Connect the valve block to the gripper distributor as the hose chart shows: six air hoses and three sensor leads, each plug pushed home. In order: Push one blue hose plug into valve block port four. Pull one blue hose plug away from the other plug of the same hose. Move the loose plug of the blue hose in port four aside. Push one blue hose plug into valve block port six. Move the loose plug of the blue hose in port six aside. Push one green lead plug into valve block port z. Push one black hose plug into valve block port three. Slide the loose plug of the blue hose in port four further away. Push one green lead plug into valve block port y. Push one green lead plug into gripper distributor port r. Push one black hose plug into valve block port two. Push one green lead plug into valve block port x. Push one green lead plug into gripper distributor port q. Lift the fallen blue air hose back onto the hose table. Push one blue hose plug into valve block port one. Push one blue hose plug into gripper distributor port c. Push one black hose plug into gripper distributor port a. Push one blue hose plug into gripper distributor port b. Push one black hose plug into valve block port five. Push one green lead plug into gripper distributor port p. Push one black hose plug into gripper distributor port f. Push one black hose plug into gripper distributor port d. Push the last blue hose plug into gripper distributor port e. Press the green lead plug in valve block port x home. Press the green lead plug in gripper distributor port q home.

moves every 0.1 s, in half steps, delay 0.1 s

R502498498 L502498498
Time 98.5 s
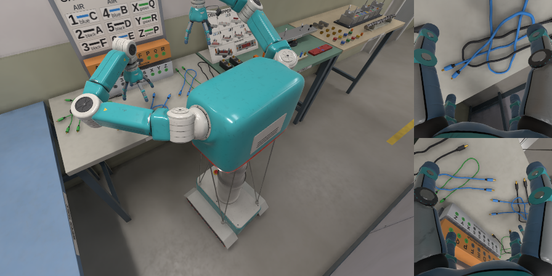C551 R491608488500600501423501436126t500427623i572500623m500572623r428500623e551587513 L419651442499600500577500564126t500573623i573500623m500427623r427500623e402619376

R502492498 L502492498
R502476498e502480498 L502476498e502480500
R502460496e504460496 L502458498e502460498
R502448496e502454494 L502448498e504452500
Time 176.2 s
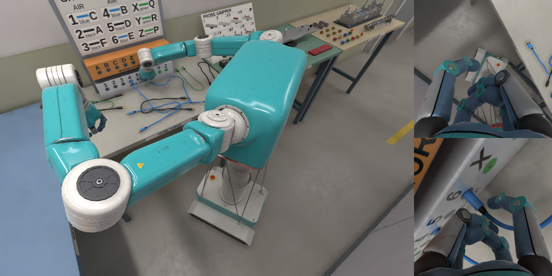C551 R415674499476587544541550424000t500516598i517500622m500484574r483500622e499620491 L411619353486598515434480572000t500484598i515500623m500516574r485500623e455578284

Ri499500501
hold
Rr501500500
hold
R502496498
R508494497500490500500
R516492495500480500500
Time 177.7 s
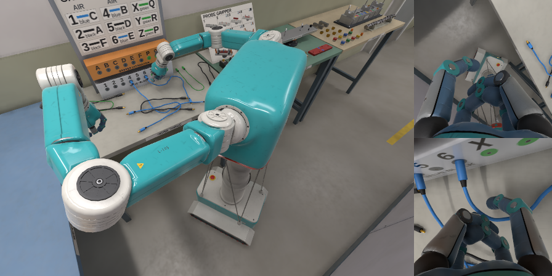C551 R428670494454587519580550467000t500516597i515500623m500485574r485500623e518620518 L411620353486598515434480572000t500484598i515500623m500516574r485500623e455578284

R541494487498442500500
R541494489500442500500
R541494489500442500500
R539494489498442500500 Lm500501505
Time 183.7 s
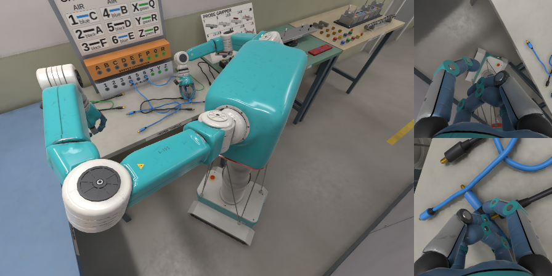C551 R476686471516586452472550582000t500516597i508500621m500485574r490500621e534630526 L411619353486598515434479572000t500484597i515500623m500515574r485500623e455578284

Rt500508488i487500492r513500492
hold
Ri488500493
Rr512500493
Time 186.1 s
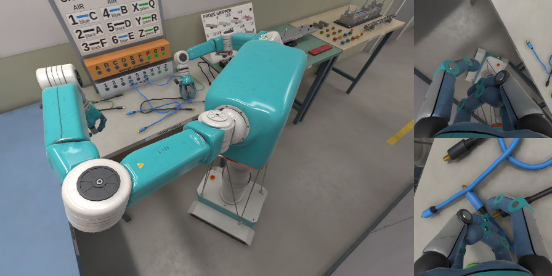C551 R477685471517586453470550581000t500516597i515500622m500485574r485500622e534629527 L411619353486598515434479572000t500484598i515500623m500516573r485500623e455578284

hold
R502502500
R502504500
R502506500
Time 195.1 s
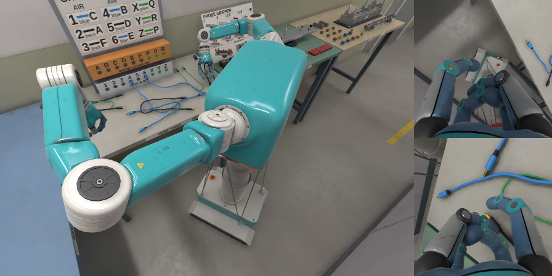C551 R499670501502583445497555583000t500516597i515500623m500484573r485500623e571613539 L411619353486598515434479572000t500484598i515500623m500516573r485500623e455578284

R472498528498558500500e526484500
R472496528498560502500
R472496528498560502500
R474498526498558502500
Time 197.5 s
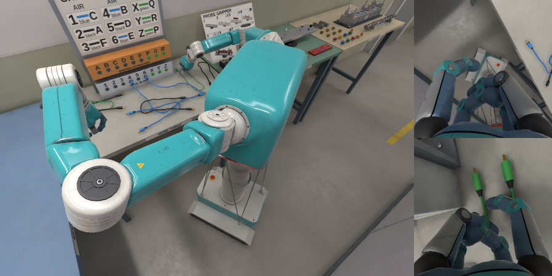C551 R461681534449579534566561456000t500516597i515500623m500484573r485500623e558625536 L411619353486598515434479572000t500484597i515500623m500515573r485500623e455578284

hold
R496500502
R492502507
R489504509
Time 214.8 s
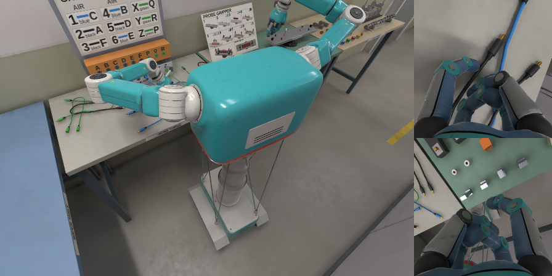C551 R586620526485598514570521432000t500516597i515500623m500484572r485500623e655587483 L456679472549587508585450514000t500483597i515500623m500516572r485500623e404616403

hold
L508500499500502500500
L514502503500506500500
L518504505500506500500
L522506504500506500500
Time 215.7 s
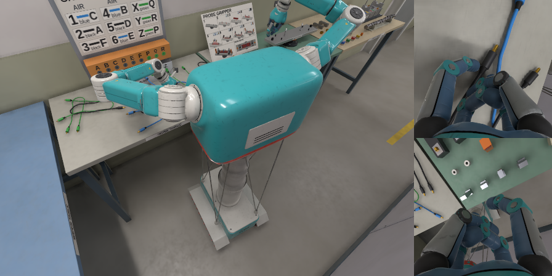C551 R586620526485598514570521432000t500516597i515500623m500484572r485500623e655587483 L463682474550587504586450508000t500483597i515500623m500516572r485500623e407619409

L518510503
L510508501
L498508498
L486506497
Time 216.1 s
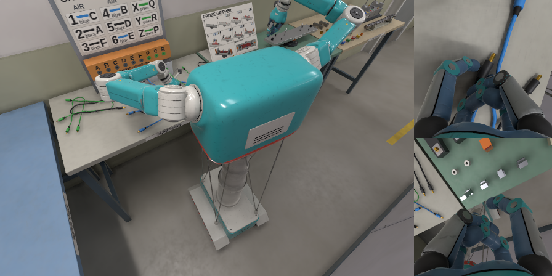C551 R586620526485598514570521432000t500516597i515500623m500484572r485500623e655587483 L466684475550587503586450507000t500483597i515500623m500516572r485500623e408620410

L480504498
L480504498i501500501
L488506497i501500502r500500501
L496508498500502502500i502500502r499500502
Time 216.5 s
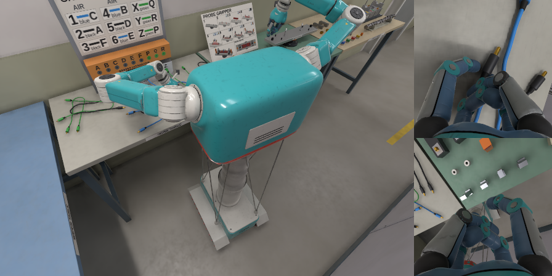C551 R586620526485598514570521432000t500516597i515500623m500484571r485500623e655587483 L463685474550586504586449507000t500483596i514500622m500515572r486500622e408620409

L500510496i504500503r498500502
Li506500503r498500502
Li507500503r497500502
hold
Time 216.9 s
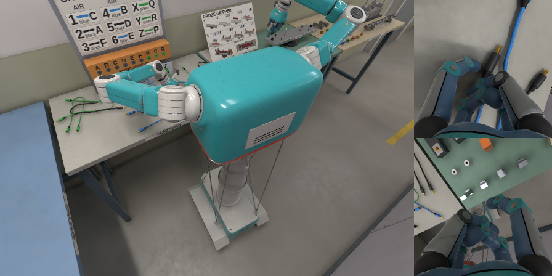C551 R586619526485598514570521432000t500516597i515500623m500484572r485500623e655587483 L462685474550586504586450506000t500483597i514500623m500516572r486500623e408620409

hold
hold
hold
Li489500496r511500496
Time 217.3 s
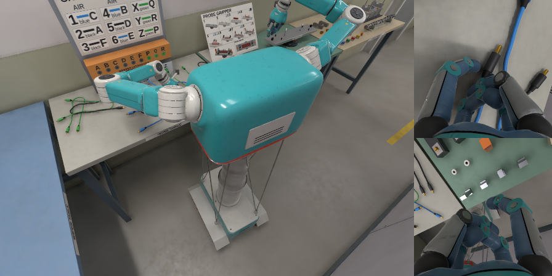C551 R586620526485598514570521432000t500517597i515500623m500484572r485500623e655587483 L462685474550587504586450506000t500483596i514500623m500516572r486500623e408620409

Li487500494r513500494
hold
Li497500499r503500499
Li499500500r502499500
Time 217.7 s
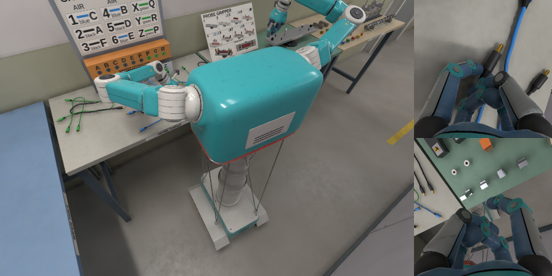C551 R586620526485598514570521432000t500516597i515500623m500484571r485500623e655587483 L462685475550587504586450506000t500483597i508500621m500516572r492500621e408620409

Lr501499500
Li501499501r500499501
hold
hold
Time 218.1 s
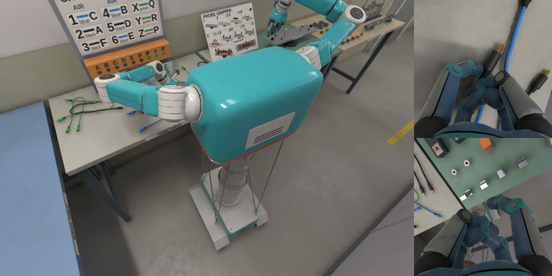C551 R586620526485598514570521432000t500516597i515500623m500484572r485500623e655587483 L462685475550587504586450506000t500483597i508500621m500516572r492500621e408620409

Li494500499r507500498
Lt500493488i486500491r514500491
hold
hold
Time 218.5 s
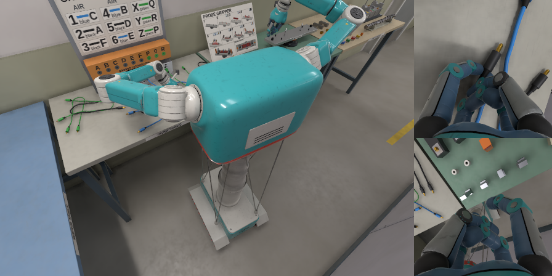C551 R586620526485598514570521432000t500516597i515500623m500484571r485500623e655587483 L462685474550587504586450506000t500483596i508500621m500515572r493500621e408621409

hold
Li487500492
hold
hold
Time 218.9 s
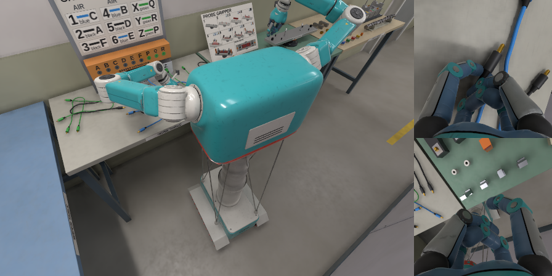C551 R586620526485598514570521432000t500516597i515500623m500484572r485500623e655587483 L462686474550587504586450506000t500483596i508500620m500516572r493500620e408621409

hold
L498492498
L498474498
L500448500502500494500e492472495
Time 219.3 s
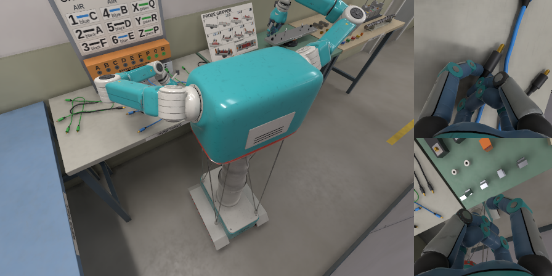C551 R586620526485598514570521432000t500517597i515500623m500484571r485500623e655587483 L462685474550587503587450506000t500483596i508500620m500515572r493500620e408620409

R502496498 L500430498501500490500
L498422498501498488500
L496420498501494486500i486500491r514500491
L488416497501484486500
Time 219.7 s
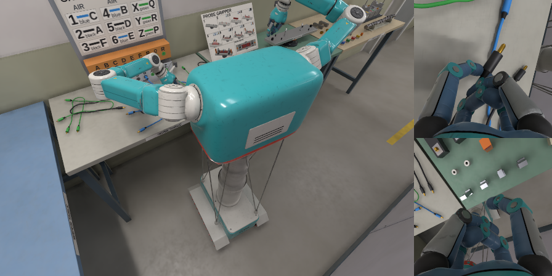C551 R586619526485598514570521432000t500516597i515500623m500484571r485500623e655587483 L462672474555583504583445506000t500483596i508500620m500515572r493500620e405614407

L475416494501472488500
L467432493501462492500
L461452491500454496500
L455470491500450498500
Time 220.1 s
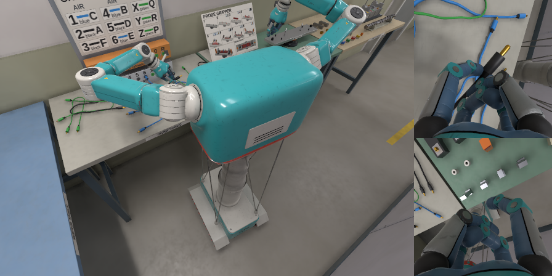C551 R586619526485598514570521432000t500516597i515500623m500484572r485500623e655587483 L457655474560579517576438521000t500483597i508500620m500516572r493500620e400607398

L449480492500450500500
L447488490500450500500
L445494490500450498500
L443498490502450498500
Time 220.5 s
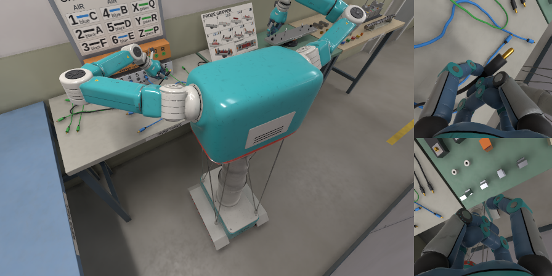C551 R586619526485598514570521432000t500516597i515500623m500484571r485500623e655587483 L445651472548578540560437550000t500483596i508500620m500515572r493500620e396600382

L441498491502450500500
L443498490500452500500
L445498492500452500500
L445498492500450500500r514500491e502476474
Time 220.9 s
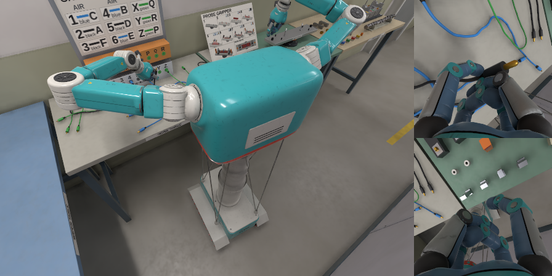C551 R586619526485598514570521432000t500516597i515500623m500484571r485500623e655587483 L432651471530577556537437568000t500483596i507500620m500515572r494500620e396595373

L443498490502448500500
L443498490502450500500m500501505
L443498492500450500500
L445498494500450500500
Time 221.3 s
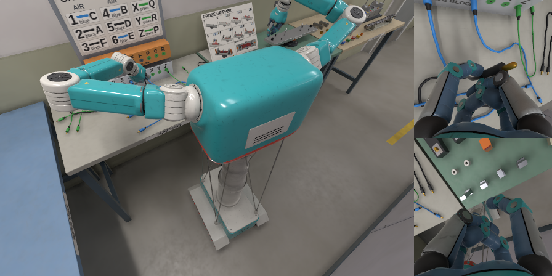C551 R586619526485598514570521432000t500517597i515500623m500484571r485500623e655587483 L419651469507577564509436576000t500483596i507500620m500516571r494500619e396593368

L445498494500448500500
L443500494500448500500
L444502496502450500500
L442514501502450502500
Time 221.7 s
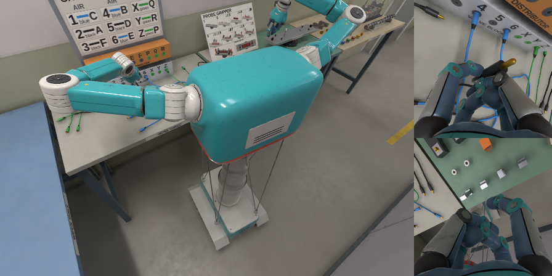C551 R586619526485598514570521432000t500516597i515500623m500484571r485500623e655587483 L406651468483576562480435573000t500483596i507500620m500515572r494500619e396594368

L444532504498454500500
L455558514492470497500e499528544
L470580522485486493500t500494489i486500491
L480576526485494491500
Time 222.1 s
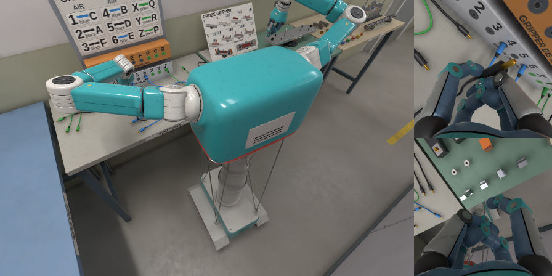C551 R586619526485598514570521432000t500516597i515500623m500484571r485500623e655587483 L395659469468578554460437567000t500483596i507500620m500515572r494500619e395598374

L486562523489498493500
L491542517494500496500
L495522510
L496508504
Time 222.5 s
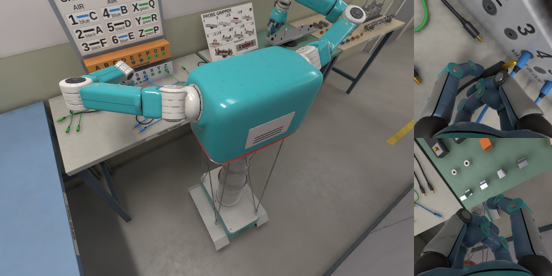C551 R586619526485598514570521432000t500517597i515500623m500484571r485500623e655587483 L391674475471584546455446571000t500483596i507500620m500515571r494500619e396606383

hold
hold
L502496500
hold
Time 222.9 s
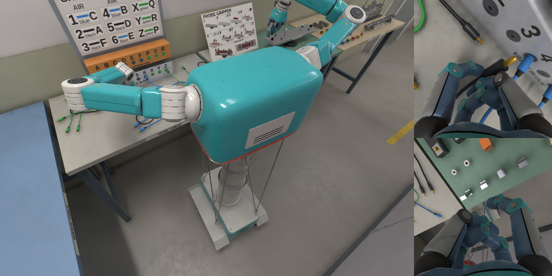C551 R586619526485598514570521432000t500516597i515500623m500484571r485500623e655587483 L391675475471584546455445571000t500483596i507500619m500515572r494500619e396607384

L498502504500496500500
L494510506500490500500
L493518513500482500500
L489522515500476500500
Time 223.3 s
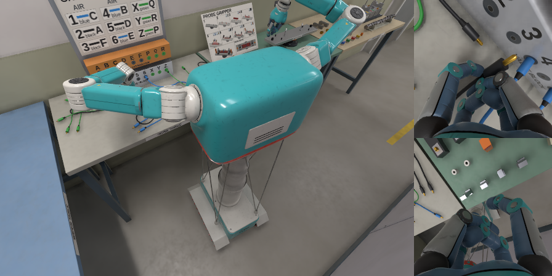C551 R586619526485598514570521432000t500517597i515500623m500484571r485500623e655587483 L390676476469584545453445569000t500483596i507500619m500515571r494500619e397608385

L491520513500480500500
L495512508500486500500
L498504504500492502500
Lt500493488
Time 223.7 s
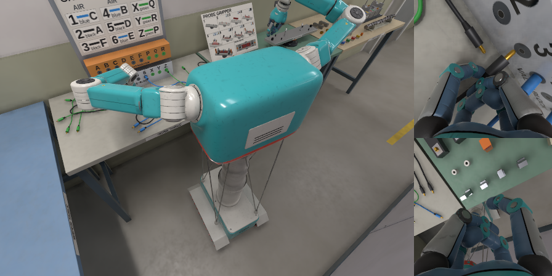C551 R586619526485598514570521432000t500516597i515500623m500484571r485500623e655587483 L388681479463584540443446562000t500483596i505500618m500515571r496500618e398612391

L500498500500500500500
hold
hold
hold
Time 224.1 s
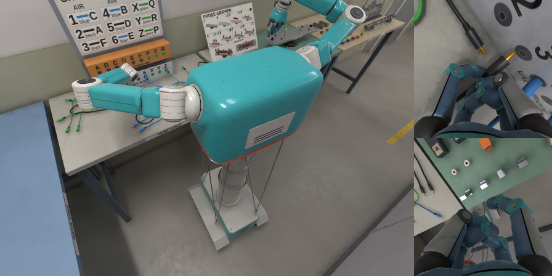C551 R586619526485598514570521432000t500516597i515500623m500484571r485500623e655587483 L388681479463584539442446561000t500483596i505500618m500515571r496500618e399612391

Lt500494489
hold
L500494498
L500486498
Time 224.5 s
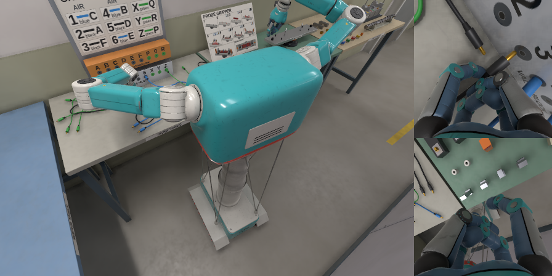C551 R586619526485598514570521432000t500517597i515500623m500484571r485500623e655587483 L388681479463584540442446561000t500483596i505500618m500515571r496500618e399612391

L501474492500496500500
L506460475500488500500t500494488
L508456453500476500500
L515466431500466500500
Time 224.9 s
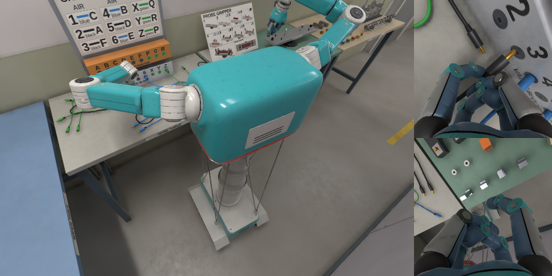C551 R586619526485598514570521432000t500516597i515500623m500484571r485500623e655587483 L389675476460584537439445557000t500483596i505500618m500515571r496500618e397608387

L517478414500462500500
L519488408500462500500
L519494408498460500500t500493489e495488464
L519498408498460500500e495486464
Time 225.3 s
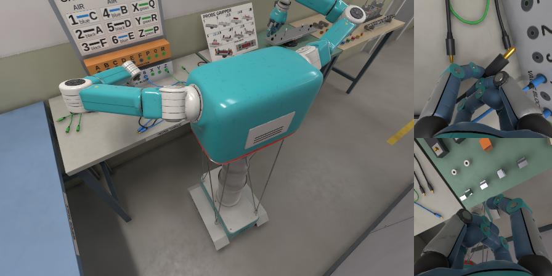C551 R586619526485598514570521432000t500517597i515500623m500484571r485500623e655587483 L392671460452584527427445540000t500483596i504500618m500515571r497500618e396606380

L519500408500462500500e497490464
L517502408500462498500e499492466
L517504410500460498500
L517514412498462500500
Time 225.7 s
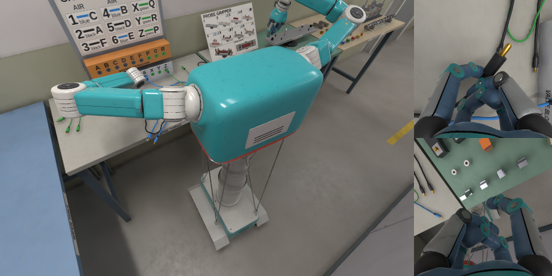C551 R586619526485598514570521432000t500516597i515500623m500484571r485500623e655587483 L396671437446584510417446514000t500483596i505500618m500515572r496500618e395603370

L515526429498468500500t500494489
L509538459500480500500
L503542482500490500500
L502538494
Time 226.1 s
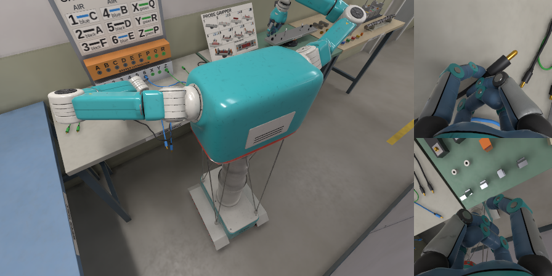C551 R586619526485598514570521432000t500516597i515500623m500484571r485500623e655587483 L399677424445584499416445498000t500483596i505500618m500515571r496500618e395605367

L500528498
L502520500
L502512500
hold
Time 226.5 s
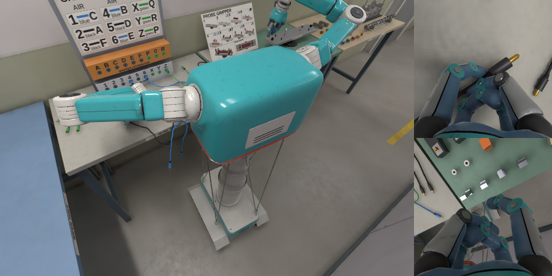C551 R586619526485598514570521432000t500517597i515500623m500484571r485500623e655587483 L399685424446584498416446497000t500483596i505500618m500516571r496500618e395610368

hold
Lt500493488
hold
hold
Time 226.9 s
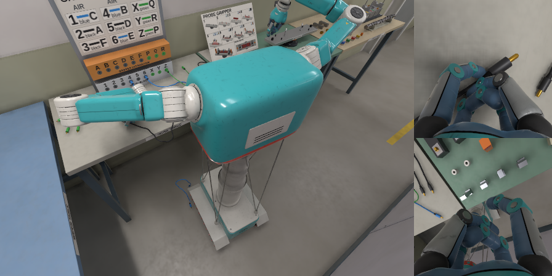C551 R586619526485598514570521432000t500516597i515500623m500484571r485500623e655587483 L399685424446584498416446497000t500483596i505500618m500515571r496500619e395610368

Li509500504r491500504
Li510500505r489500505
Lt500494488
Lr493500502
